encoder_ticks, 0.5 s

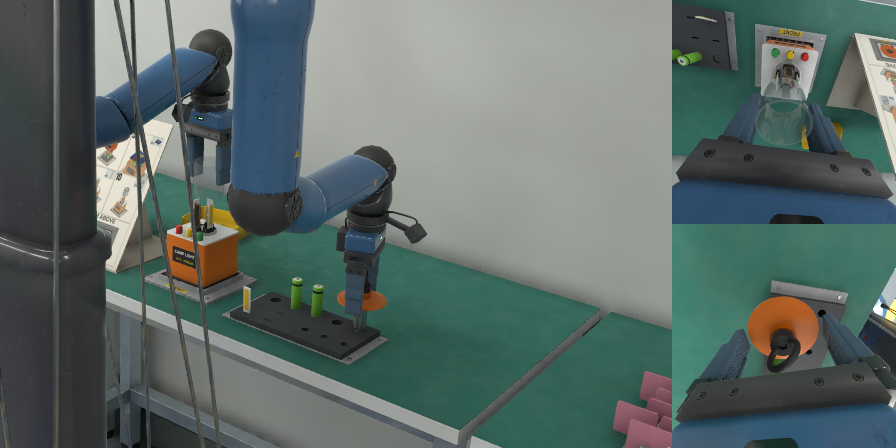R joints -3 -7 99 0 -91 -104, 388 -198 79, 0 0 -100, -95 -30 0, 94. L joints -13 -3 119 0 -114 7, 399 145 214, 3 0 -100, 9 100 0, 58. Torso joints 832. Base. Camera -966 -957 765, 80 49 -34, 54 -84 7
2008,1964,3173,2046,1007,865,94,1904,2015,3400,2045,748,2133,58,832,0,0,2048

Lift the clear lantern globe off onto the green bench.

2008,1961,3192,2045,991,865,94,1881,2139,3250,2046,756,1872,55,832,0,0,2048
